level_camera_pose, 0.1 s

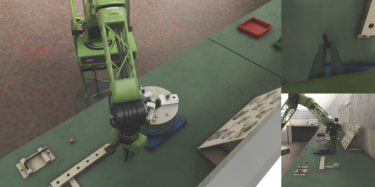R -21 811 466, 0 100 0, -85 0 53, 12. Base. Camera 838, 2 72 70, 100 -2 0
R495703367500600500415500553012 B500500500

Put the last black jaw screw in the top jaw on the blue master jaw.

R495698367500600500415500553000
